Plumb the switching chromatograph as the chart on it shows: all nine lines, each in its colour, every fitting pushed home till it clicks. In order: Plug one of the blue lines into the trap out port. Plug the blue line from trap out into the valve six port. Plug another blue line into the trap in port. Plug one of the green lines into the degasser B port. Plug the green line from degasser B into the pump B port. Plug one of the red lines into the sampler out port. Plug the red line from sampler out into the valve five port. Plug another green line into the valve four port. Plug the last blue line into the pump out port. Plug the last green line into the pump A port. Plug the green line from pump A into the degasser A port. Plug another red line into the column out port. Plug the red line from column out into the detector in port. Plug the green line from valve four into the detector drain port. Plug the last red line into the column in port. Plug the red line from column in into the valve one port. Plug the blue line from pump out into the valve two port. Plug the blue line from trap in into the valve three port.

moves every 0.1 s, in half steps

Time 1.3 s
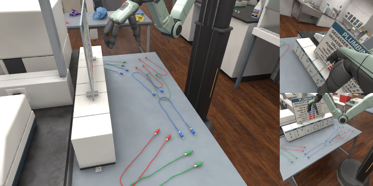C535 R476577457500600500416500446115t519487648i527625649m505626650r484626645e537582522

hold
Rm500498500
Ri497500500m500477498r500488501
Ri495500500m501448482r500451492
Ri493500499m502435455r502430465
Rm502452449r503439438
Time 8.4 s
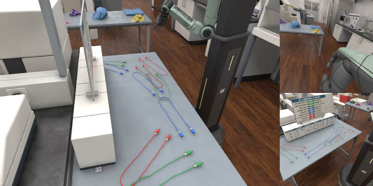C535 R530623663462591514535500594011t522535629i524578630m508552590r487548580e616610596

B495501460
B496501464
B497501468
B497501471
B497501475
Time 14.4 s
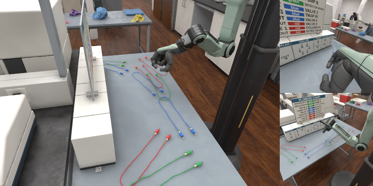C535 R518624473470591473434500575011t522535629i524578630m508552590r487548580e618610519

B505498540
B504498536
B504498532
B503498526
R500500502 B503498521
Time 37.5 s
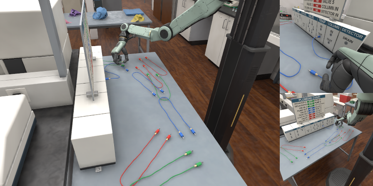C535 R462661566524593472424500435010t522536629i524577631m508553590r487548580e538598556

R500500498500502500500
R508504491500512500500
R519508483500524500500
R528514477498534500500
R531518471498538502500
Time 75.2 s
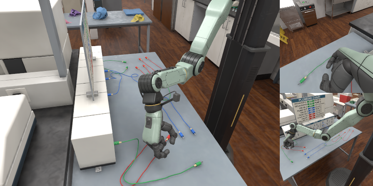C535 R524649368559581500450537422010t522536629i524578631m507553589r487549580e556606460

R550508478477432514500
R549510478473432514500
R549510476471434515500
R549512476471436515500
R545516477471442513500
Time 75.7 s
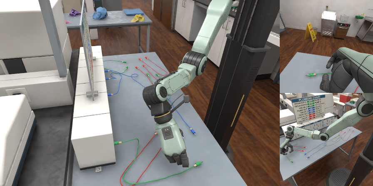C535 R536653362542590511505510401010t522536629i524578631m507553589r487549580e557604456

R533530483476458510500
R522538490485474505500
R511534496491486503500
R502524498
R500514502
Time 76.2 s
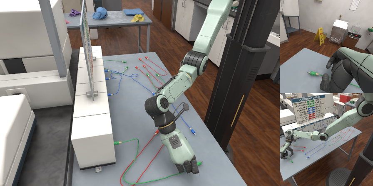C535 R540661360536593509523500403010t522536629i524578631m507553589r487549580e558602453

hold
hold
R511502504500502500500
R527506509
R540516513502502500500
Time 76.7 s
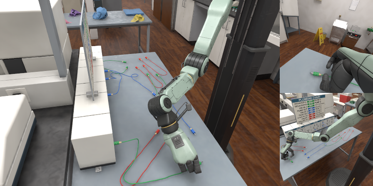C535 R543662361536593508522500402010t522536629i524578631m507553589r487549580e560605455

R544526514
R532536512500502498500
R517538505
R506528501
R500516500t500501500i500498500
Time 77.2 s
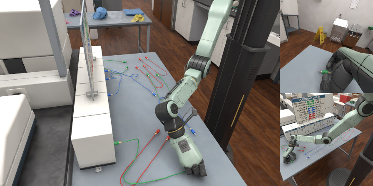C535 R550670363537593508521500402010t522536629i524578631m507553589r487549580e565610459

R500508500t500504500i500495500
Ri500495500
Ri500495500
Ri501495500
Rt499501500i500495500
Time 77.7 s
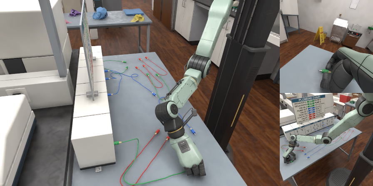C535 R550671363537593508521500402002t523540629i524571631m507553589r487549580e565609459

Rt499501500i500495500
Rt499498500i500499500
R500504502t500501499i501498498r500500499
Rt500504498i501496497m501500496r500500497
Rt500506498i501494497r500500496
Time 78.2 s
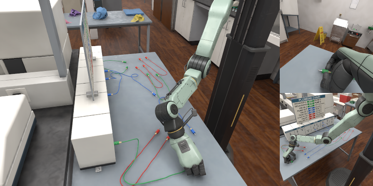C535 R550671363537593508521500402001t523540628i525568630m508553587r487549578e565609459

hold
Rt500507498i501494498m500500496r500500497
R500498500t500508497i501493497r500500497
R500492500m500500496r500500497
R500480500i501493497m500500496r500501497
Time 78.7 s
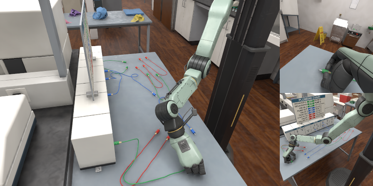C535 R550670363537593508520500402000t522541628i525567630m508553581r487549573e565610459

R500466500t501505498i501496499r500501497
R495454503504506501500t501504499m500500496r500501497
R486448510508514499500r500501497
R472456520517530495500t500505498m500501497
R458470529527546495500t500506497i500495497r500501498
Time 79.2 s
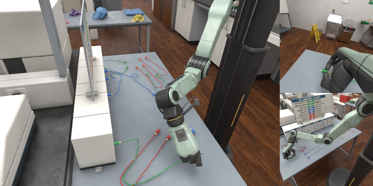C535 R546658366540591510503510401000t523541629i525567631m508553576r487550568e565611461

R451480536532558493500t501507497i501494497r500501499
R448486540530564493500t501508496i501493496
R448490540527566495500t501509496i501492496
R449490536525566494500t501510496
R451490536523568494500i502492496
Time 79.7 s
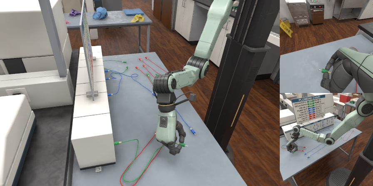C535 R532654376551586504448535422000t523542629i525567630m508554576r487551568e566615467

R451492536521570496500i502491496
R451492536519570497500t501510495
R451492534516570499500
R452492532514570498500
R454494533512570500500
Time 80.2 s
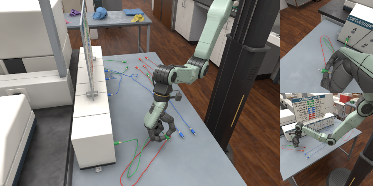C535 R519652385550585482414545477000t523542629i525567631m508554576r487551568e567617470

R454496531512570502500
R452496530510570502500
R452496528510572504500
R452496528510572504500
R451496526509570506500
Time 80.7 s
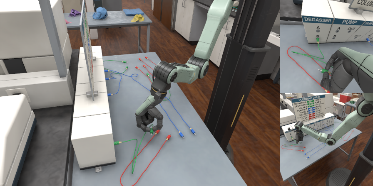C535 R505650392528588461419543540000t523542629i525567631m508554576r487551568e567617470

R451498526508570510500
R453500526508572512500
R454500529510572514500
R456498531511570516500
R460500532513566517500
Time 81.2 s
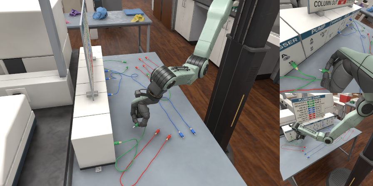C535 R491650400489592462458530586000t523542629i525567631m508554576r487551568e564613464

R460504530513562519500
R461510528511554518500
R460522517508534514500
R461528505505516507500
R468524498502506502500
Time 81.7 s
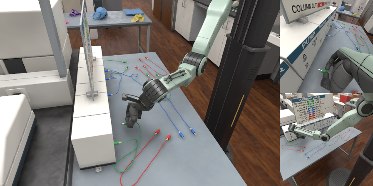C535 R479655406468592477487520597000t523542629i525567631m508554576r487551568e558605458

R480516497
R492508499500500500500
Rt501509496i500493497
Rt501506497i500495498
Rt501505498i500496499
